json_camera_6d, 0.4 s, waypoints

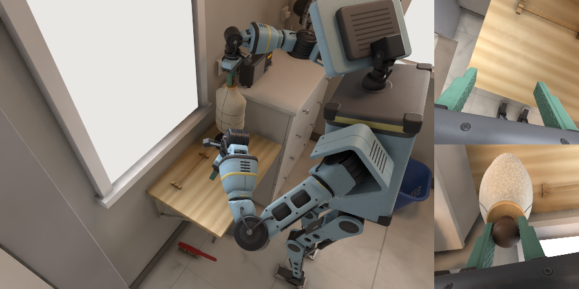R 66 -297 1304, 0 70 72, -46 64 -62, 30. L 1 97 1100, -30 55 78, 43 -65 63, 78. Base. Camera 1865, 0 -69 -72
{"right": {"position": [0.066, -0.297, 1.304], "rotation": [0.886, 0.331, -0.324, -0.464, 0.637, -0.616], "gripper": 0.030}, "left": {"position": [0.001, 0.097, 1.100], "rotation": [-0.852, -0.522, 0.038, 0.426, -0.650, 0.629], "gripper": 0.078}, "base": [0.000, 0.000, 0.000]}

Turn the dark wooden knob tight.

{"right": {"position": [0.067, -0.297, 1.304], "rotation": [0.221, 0.701, -0.678, -0.975, 0.157, -0.155], "gripper": 0.016}, "left": {"position": [0.001, 0.097, 1.100], "rotation": [-0.852, -0.522, 0.038, 0.426, -0.650, 0.629], "gripper": 0.078}, "base": [0.000, 0.000, -0.001]}
